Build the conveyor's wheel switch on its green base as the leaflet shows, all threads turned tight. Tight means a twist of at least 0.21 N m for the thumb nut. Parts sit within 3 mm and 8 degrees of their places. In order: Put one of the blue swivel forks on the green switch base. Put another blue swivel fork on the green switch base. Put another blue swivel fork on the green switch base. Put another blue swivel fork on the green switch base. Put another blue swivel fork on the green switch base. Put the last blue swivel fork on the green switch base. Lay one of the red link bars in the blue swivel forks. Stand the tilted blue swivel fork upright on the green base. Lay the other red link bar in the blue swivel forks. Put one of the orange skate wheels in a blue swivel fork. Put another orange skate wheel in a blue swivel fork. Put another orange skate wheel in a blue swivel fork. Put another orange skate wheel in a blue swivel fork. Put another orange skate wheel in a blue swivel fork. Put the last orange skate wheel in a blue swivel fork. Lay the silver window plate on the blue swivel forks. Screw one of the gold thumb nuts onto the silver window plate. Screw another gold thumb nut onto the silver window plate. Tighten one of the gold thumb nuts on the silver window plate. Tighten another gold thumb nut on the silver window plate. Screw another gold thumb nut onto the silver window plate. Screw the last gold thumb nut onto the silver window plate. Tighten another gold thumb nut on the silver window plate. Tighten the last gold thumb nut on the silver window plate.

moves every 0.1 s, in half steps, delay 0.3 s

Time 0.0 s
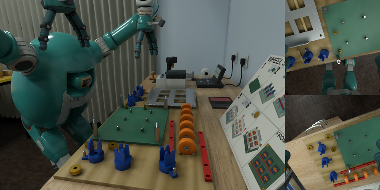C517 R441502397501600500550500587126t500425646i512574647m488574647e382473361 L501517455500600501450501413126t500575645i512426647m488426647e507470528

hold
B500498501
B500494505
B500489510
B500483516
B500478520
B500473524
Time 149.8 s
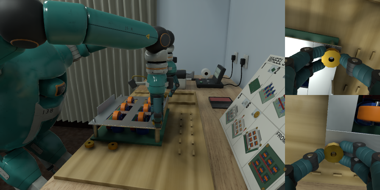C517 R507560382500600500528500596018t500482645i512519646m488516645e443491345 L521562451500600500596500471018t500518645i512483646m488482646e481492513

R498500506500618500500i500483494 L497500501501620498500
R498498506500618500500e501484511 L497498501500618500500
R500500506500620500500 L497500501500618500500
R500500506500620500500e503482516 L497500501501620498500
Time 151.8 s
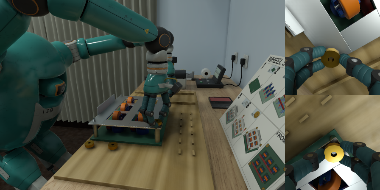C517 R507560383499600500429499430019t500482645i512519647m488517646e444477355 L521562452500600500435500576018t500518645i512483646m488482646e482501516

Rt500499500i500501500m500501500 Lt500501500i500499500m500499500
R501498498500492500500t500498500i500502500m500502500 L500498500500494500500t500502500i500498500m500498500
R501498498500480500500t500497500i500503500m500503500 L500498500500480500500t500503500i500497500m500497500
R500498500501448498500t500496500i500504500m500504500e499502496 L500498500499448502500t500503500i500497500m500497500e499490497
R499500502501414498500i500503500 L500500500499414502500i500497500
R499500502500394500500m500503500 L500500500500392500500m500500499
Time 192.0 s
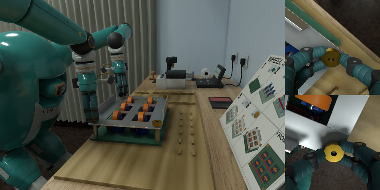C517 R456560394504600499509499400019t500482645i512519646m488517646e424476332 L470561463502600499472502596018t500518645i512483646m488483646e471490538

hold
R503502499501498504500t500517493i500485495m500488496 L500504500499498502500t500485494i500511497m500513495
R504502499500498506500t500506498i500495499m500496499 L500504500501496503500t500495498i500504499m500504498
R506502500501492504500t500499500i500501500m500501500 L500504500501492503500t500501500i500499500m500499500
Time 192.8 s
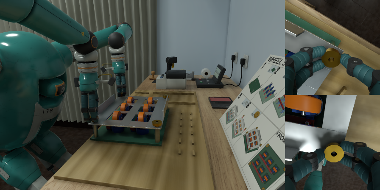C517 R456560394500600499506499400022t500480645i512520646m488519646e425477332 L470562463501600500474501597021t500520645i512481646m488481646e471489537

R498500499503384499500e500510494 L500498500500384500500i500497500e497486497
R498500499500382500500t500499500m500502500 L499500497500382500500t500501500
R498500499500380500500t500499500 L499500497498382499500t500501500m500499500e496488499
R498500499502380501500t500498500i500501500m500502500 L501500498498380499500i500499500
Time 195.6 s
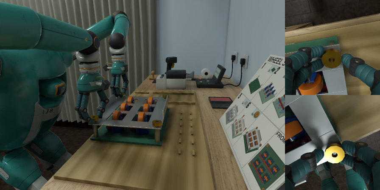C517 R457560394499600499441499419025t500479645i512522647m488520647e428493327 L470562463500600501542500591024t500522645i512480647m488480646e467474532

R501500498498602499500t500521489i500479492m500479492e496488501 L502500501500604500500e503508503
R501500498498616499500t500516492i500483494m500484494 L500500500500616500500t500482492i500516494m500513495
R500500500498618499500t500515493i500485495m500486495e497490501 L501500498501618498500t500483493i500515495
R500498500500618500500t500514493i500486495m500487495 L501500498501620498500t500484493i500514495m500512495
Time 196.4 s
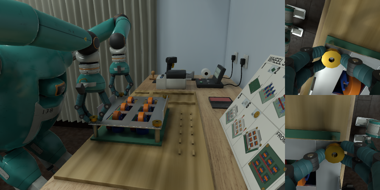C517 R457561394500600500402500521019t500482645i512520646m488518646e427490327 L470562463500600500600500495018t500519644i512483646m488483646e469479534

R499498502500620500500m500482493 L498500499502618501500
R499498502500620500500m500483493 L498500499500620500500e501508503
R501498504498620499500e500484506 L498500499500620500500t500483493
R501498504498620499500 L498500499501620498500t500484493i500513495m500511496
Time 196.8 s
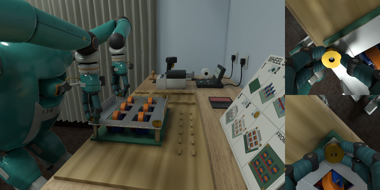C517 R457561393500600500455500589019t500482644i512519646m488517646e426488327 L470562463500600500559500419018t500519644i512483646m488483646e470481534

R501498504498618499500t500525487i500480492m500482493 L497500501500620500500t500483493i500514495m500512496
R501498504500618500500e500486506 L499500502500620500500t500481491i500516493m500514494e501510504
R501498504500620500500t500527486m500482493 L499500502500618500500t500478489i500519492m500516493
R503498505498620499500 L499500502500618500500t500479490i500518493m500516494
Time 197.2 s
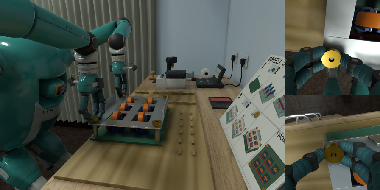C517 R456561393500600500542500591019t500482644i512518646m488517645e426485328 L470562463500600500473500404018t500518644i512482646m488483646e470483534

R503498503498618499500e501484509 L499500502500620500500t500485494i500514495m500511496e500508500
R503498503498618499500 L499500502500620500500t500484494m500512496
R503498503498620499500 L499500502501618498500t500484493
R503498503498620499500e500484508 L499500502500618500500e501508503
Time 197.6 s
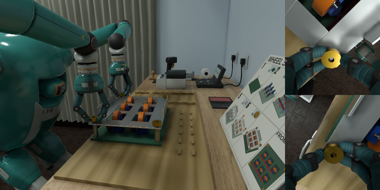C517 R456561394500600499599500514019t500482644i512518646m488517646e426482329 L469562463500600500404500470018t500518644i512483646m488483645e471486536

R503498503498620499500 L499500502502620501500
R506498502498620499500e500484508 L500500500500620500500
R504498501500614500500t500525487 L502500501500614500500t500483493i500515494m500513495
R504498501501592498500 L500500500500588500500t500481491i500517493m500515494e500500500
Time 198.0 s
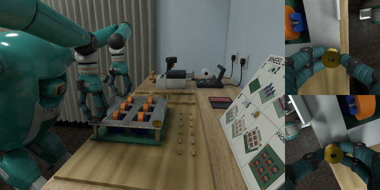C517 R456561394500600499573500432019t500482644i512518646m488517646e426479331 L470562463500600500417500555018t500518644i512482646m488483646e471488536

R504498501498564499500 L500500500501560498500t500482492i500516494
R504498501498534499500 L500500500501530498500t500485494i500514495m500512496
L500500500500510500500t500482492i500516494m500514495
Lt500483492i500515494m500513495
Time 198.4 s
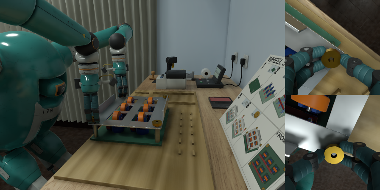C517 R456561394500600500506500400019t500482644i512518646m488517646e426477332 L470562463500600500476500597018t500518644i512483646m488483646e472489537

Lt500484493i500514495m500512495
Rt500519491i500485495m500486495 Lt500487495i500511496m500510496
R502496501t500507498i500495499m500495499 L500498500t500496499i500504499m500503499
R502494501t500499500i500501500m500501500 L500496500500498500500t500501500i500499500m500499500
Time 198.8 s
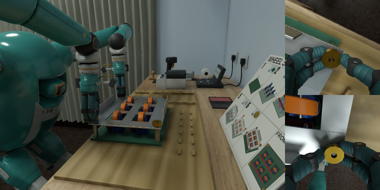C517 R456561394500600499496499400019t500482644i512519646m488517646e426477332 L470562463500600500484500599018t500518644i512483646m488483646e472489537

R502494501502492501500t500498500i500502500m500502500 L500496500500494500500t500502500i500498500m500498500
R502496501502480501500t500497499i500502499m500503499e496496499 L500496500500482500500t500503500i500497500m500497500
R500498500500446500500i500502499 L498498499500448500500t500503500i500497500m500497500
R500498500501412498500t500498500 L498500499500414500500
R500500500503392499500i500501500m500501500e500512492 L500500500499394502500i500498500m500498500e497492497
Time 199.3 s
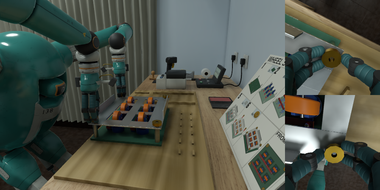C517 R457560395499600500503500400024t500479644i512521646m488521647e425476332 L470562463500600500478500598024t500521645i512480646m488480646e472489537

R499502497502386501500 L500500500499384502500t500501500i500498500m500498500
R498500499500382500500t500499500i500501500m500502500 L500500500500380500500t500501500i500498500m500498500e497486497
R498500499500380500500t500499500 L499500497500380500500t500502500
R499500497502380501500t500499501i500501501e500512494 L499500497498382499500
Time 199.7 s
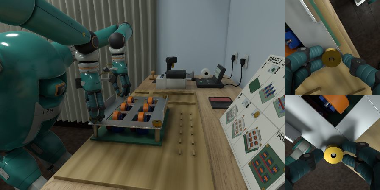C517 R457560394500600500570500429028t500477644i512523646m488522646e426479331 L470562463500600500418500557029t500524645i512477646m488478646e471488536

R499500497502382501500t500498501m500501501 L501500498498382499500m500499500
R501500498502382501500e500510494 L500500500499380502500t500500501e497488497
R501500498502380501500 L501500498499380502500
R501500498503380499500 L503500499500382500500
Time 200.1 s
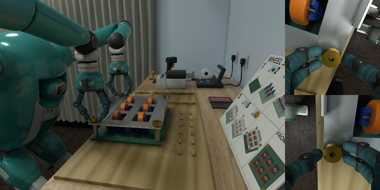C517 R456560394500600500600500510031t500476645i512524646m488524646e426482329 L470562463500600500404500472032t500525645i512476647m488476646e471485536

R500500500503382499500t500499500i500501500e501510496 L503500499500382500500e496490499
R502500501500382500500 L502500501498380499500
R502500501500380500500 L500500500498380499500e495486496
R502500501502380501500 L502500501499382502500
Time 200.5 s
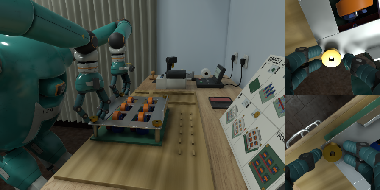C517 R456560394500600501555499584032t500475645i512524647m488524647e426485328 L470562463500600500462500408032t500525646i512476647m488476646e470483535

R502500501502382501500e501508498 L503498499499382502500e497486495
R502500501503382499500 L502500501500380500500
R500500500503380499500e503508499 L500500500500380500500e495486494
R500500500500380500500 L499500502499382502500
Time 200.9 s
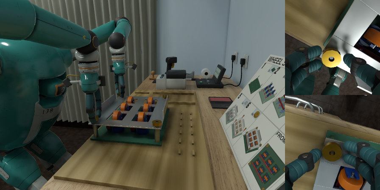C517 R457560394500600501469499595033t500475645i512525647m488524647e426487327 L470562463500600500548500412032t500525646i512476647m488476646e470481534

R502500501501382498500 L501500503499382502500
R501502503503382499500e504508499 L502500501500380500500e495486496
R499500502502380501500 L500500500500380500500
R499500502500380500500 L498500499498382499500e493484496
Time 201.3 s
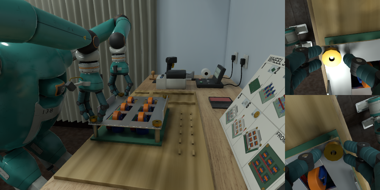C517 R457560394500600500407500536033t500474645i512525647m488524647e427490327 L470562463500600500598500482032t500525646i512476647m488476646e469479534

R499500502501384498500t500504500i500495500m500495500 L499500502500384500500t500495500i500504500m500503501
R500500500503396499500m500494500e502508501 L499498502499394502500t500494500i500505500m500504501
R500500500502416501500t500504500i500495500m500494500 L499500502499410502500t500494500i500505500m500504500
R500500500500450500500t500504501i500499500m500495500 L500500500500444500500t500495500i500505500m500506500
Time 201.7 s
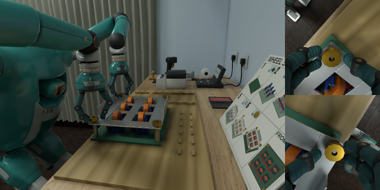C517 R457560394500600500408499460033t500475645i512525647m488524647e428491327 L470562463500600500583500556032t500525646i512476647m488476646e468476533

R502500501500484500500t500504500m500500499 Lt500494498i500503499m500504499
R502500501500512500500t500502499i500496499m500497499 L500500500500506500500t500484493i500511496m500511496
R502500501500536500500t500509496i500490497m500490497 L500500500500528500500t500478490i500515494m500514494
R503500499500572500500t500515493i500484495m500484495e497488501 L501500498500564500500t500485493i500511496m500510496e501504503
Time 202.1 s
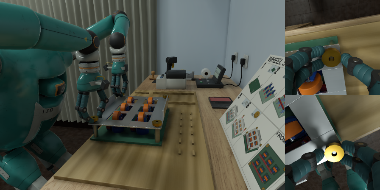C517 R457560394499600500439499420023t500480646i512522647m488519647e428493326 L470562463500600501541500591022t500520646i512480647m488481647e467474532

R502500501498602499500t500521490i500481493m500480492 L501500498500598500500t500485494i500512496m500510497
R502498501498616499500t500521490i500481493m500480492 L501500498501614498500t500483493i500514496m500511497
R502498501498620499500e496488501 L501500498501618498500t500479491i500516494m500513495e503510503
R500498500500622500500 L501498498500618500500t500481492i500515495m500512496
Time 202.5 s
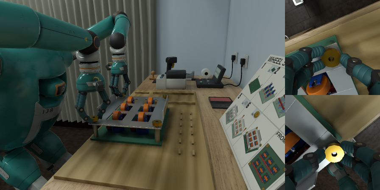C517 R457560394499600500409499458019t500483644i512519646m488518647e428491327 L470562463500600501577500564019t500518645i512481646m488483646e468476533

R500498500500620500500t500520491e495486503 L499500497500618500500t500480491m500513495
R500498500498620499500m500482493 L499500497501620498500t500482492i500514495m500512496
R499498502498622499500 L498500499501620498500t500485494i500512496m500509497e504508501
R499498502498622499500 L498500499500620500500t500483493i500513495m500511496
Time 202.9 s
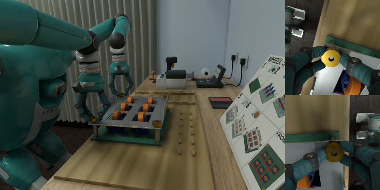C517 R457560394499600500406499534018t500483644i512519646m488517646e427490327 L470562463500600500600500493019t500518645i512481646m488483646e468478533

R499498502500620500500t500520491i500484493m500483493e496484505 L498500499500620500500t500485494i500512496m500509497
R499498502500620500500 L498500499501618498500t500484494m500510497e503510505
R499498502498622499500t500519492i500485494m500484494 L498500499501620498500t500485494m500509497
R501498504498622499500 L498500499501620498500e503510503
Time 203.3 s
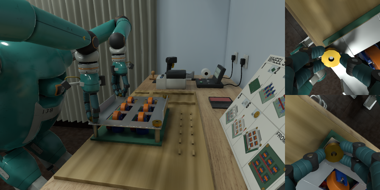C517 R457560393500600500477500597018t500482644i512518646m488517646e426487327 L470562463500600500547500412019t500518645i512481646m488483646e470481534

R501498504498620499500t500519491 L499500502500618500500m500510497
R501498504500620500500m500485494 L499500502500618500500m500509497e501508503
R501500504500622500500 L499500502501620498500
R501500503500622500500e499484510 L499500502501620498500i500511496
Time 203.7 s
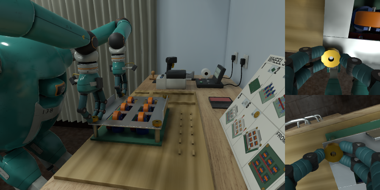C517 R456560394500600500553500585018t500481645i512518646m488516646e426485328 L470562462500600500472500404019t500518645i512481646m488482646e470483535

R501498503498620499500 L499500502500620500500e501510503
R503498505498622499500 L501500503500620500500
R503500503498622499500t500521490m500484493 L501500503500618500500e501508504
R503498503500620500500 L502500501501618498500
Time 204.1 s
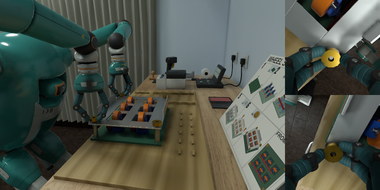C517 R456560394500600499600500502018t500481645i512518646m488516646e426481329 L469562463500600500404500473019t500518645i512481646m488482646e471486536

R503498503500620500500e500484508 L502500501501620498500i500512496e501508498
R503498503498622499500 L502500501502620501500i500513496m500510497
R503498503498618499500 L502500501502616501500t500483493i500514495m500511496
R504498501498596499500t500522490i500484494m500482493 L502500501500598500500t500484494i500513496m500510497e500502500
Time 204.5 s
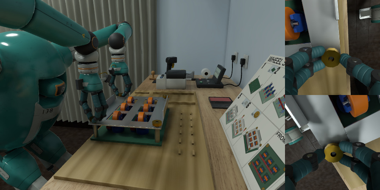C517 R456560394500600500564500423018t500482644i512518646m488517646e426479331 L469562463500600500418500558019t500518645i512481646m488482646e471488537

R504498501500568500500m500481492 L500500500500574500500t500486494i500512496m500509497
R504498501501536498500i500483494 L500500500500542500500
R504498501501514498500i500483493 Lt500486495
L500500500500502500500t500484493i500513495m500510496
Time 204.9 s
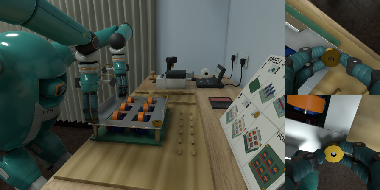C517 R456560394499600499500499400018t500482644i512518646m488517646e426477332 L470562463500600500477500597019t500518645i512481646m488482646e472489537

Lt500486495i500512496m500509497
Rt500516493i500487495m500486494 Lt500489496i500509497m500507498
Rt500506498i500496499m500495499 Lt500496499i500503499m500502499
R504496501500498500500t500499500i500501500m500501500 L500498500500498500500t500501500i500499500m500499500
R502496501500494500500t500498500i500502500m500502500e499492504 L500498500500492500500t500502500i500498500m500498500
R502498501501482498500t500497500i500503500m500503500 L500498500500482500500t500503500i500497500m500497500
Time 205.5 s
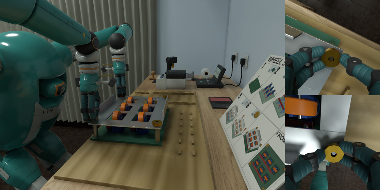C517 R456560394500600500494500400019t500482644i512519646m488518646e426477332 L470562463500600500483500599020t500519645i512481646m488482646e472489537

R502498501501448498500t500497500i500503500m500503500 L500500500500450500500t500504500i500496500m500496500
R500500500502414501500 L500500500500414500500t500504500i500496500m500496500
R500500500502394501500t500499500m500501499e500512494 L501500498500392500500i500498500e499488497
R499500497502386501500m500502500 L499500497500384500500
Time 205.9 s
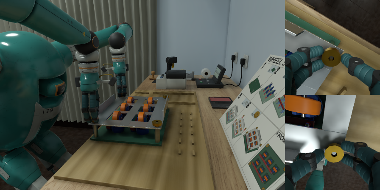C517 R457560395500600499506499400025t500479645i512521646m488521647e426476332 L470562463500600500472500596026t500522646i512478646m488479646e472489537

R498500499500382500500t500499500i500501500m500502500 L498500499497382501500m500499500
R498500499500380500500t500498500e500512494 L498500499497382501500e497490501
R498500499502380501500t500498501i500501500 L501500498500380500500
R501500498502380501500t500498501e498510493 L501500498500380500500e497486495
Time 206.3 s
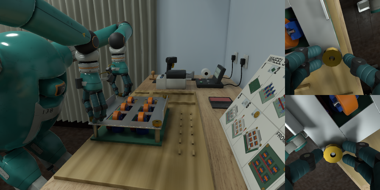C517 R457560394500600500582499443029t500477645i512523647m488523647e426480330 L470562463500600500407500536032t500525646i512475646m488476646e471487536

R501502498502382501500 L501500498500382500500
R501498498503382499500 L500500500500382500500
R501500498503380499500e500510494 L503500499498380499500e496490499
R501500498500380500500 L503500499497380501500
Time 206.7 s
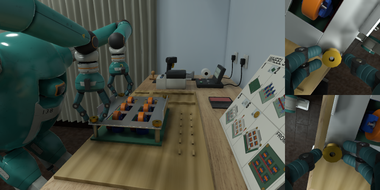C517 R456560394500600500596500528032t500475646i512524647m488524647e426483329 L470562463500600500413500450032t500525646i512475646m488476646e471485535

R502500501500382500500 L502500501499382502500e497488497
R502502501502382501500 L502500501500382500500
R500500500502380501500e501510496 L501498498500380500500e497488495
R500500500502380501500 L500500500500380500500
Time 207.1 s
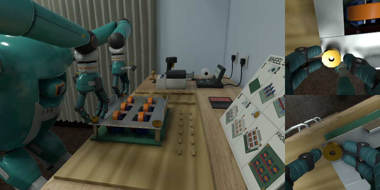C517 R457560394500600500538500592032t500475646i512524647m488524647e426485328 L470562463500600500484500401032t500525646i512475646m488476646e470483535

R502498501503380499500e503508499 L502500501500380500500e495484496
R502500501501382498500 L502500501497382501500
R502500501501382498500 L500500500497382501500e494486498
R501502503502380501500 L499500502499380502500
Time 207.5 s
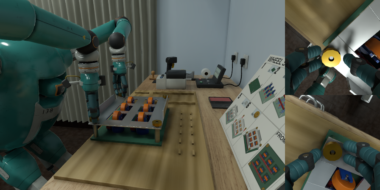C517 R457560394500600501452499587032t500475646i512524647m488524647e426488327 L470562463500600500567500426032t500525646i512475646m488476646e469480534

R501500503502380501500e504506501 L500500500500380500500
R500500500500382500500 L501500503500382500500e494484494
R499500502501382498500 L499498502500382500500
R499500502503384499500t500504500i500496500m500496500 L499500502499382502500t500495500i500504500m500504500
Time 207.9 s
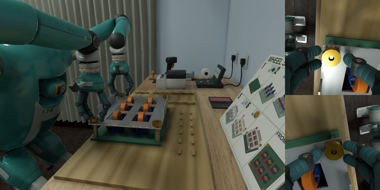C517 R457560394499600501402499517032t500475646i512524647m488524647e427490327 L470562463500600500600500506032t500525646i512475646m488476646e469478533

R500500500502394501500t500505500i500495500m500495500e503510499 L500502500499394502500t500494500i500505500m500505500
R500500500500414500500t500505500i500495500m500495500 L500500500498412499500
R499500502500448500500t500505500i500501500m500495500 L500498500500446500500t500496500i500505500m500505500
Rt500507497i500494498m500494498 L499500502500480500500t500499499i500505500m500504500
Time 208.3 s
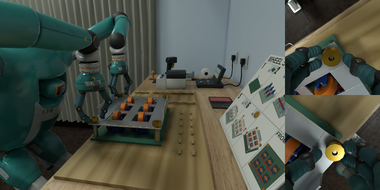C517 R457560394499600500422499438027t500478646i512522647m488521647e428492326 L470562463500600500562500579026t500522646i512478647m488478646e468475532

R502500501500510500500t500516493i500486495m500487495 L500500500500506500500t500487495i500508497m500508497e498494499
R503500499500532500500t500521490i500481493m500482493 L500500500500528500500t500476489i500516494m500515494e498498499
R503498499500568500500t500521489i500482493m500482492e496490501 L500500500500564500500t500473487i500519492m500518492
R503498499498600499500t500522489i500482493m500481492 L500500500500598500500t500476489m500515494
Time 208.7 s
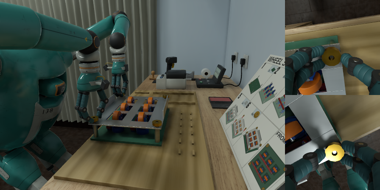C517 R457560394499600500435499424020t500482645i512520646m488519646e428493327 L470562463500600500543500590021t500520646i512481647m488482646e467474532

R503498499498616499500t500519491i500484494m500483493 L498500499503614499500e506510500
R501498498498618499500t500514494i500487496m500487495 L498500499503618499500t500478490
R500498500498618499500t500516493i500486495m500486495e496486501 L498500499500620500500t500479490i500518493m500514495
R500498500498620499500t500515493i500487495m500487495 L500500500500620500500
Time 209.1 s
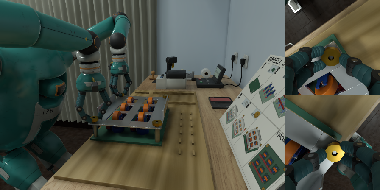C517 R457560394499600500402499479018t500483644i512519646m488518646e428491327 L470562463500600500588500547018t500518645i512481646m488483646e468476533

R500498500498620499500t500517493i500485495m500486495 L499500502501620498500t500479491i500517493e503510503
R499498502500618500500t500519491i500483494m500484494 L499500502501620498500
R499498502500618500500t500522489i500481492m500481492e495486503 L499500502501620498500
R499498502498620499500t500524488i500481492 L499500502501620498500e502508501
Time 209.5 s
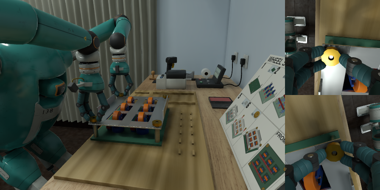C517 R457560393500600500422500563018t500483644i512519646m488518646e427489327 L470562462500600500592500460019t500518645i512481646m488483646e469479534

R499498504498620499500t500523488 L501500503501620498500
R499498504500620500500i500482493 L502500501501620498500
R501498504500620500500e499488504 L502500501501618498500e503510503
R501498504500618500500 L502500501501618498500
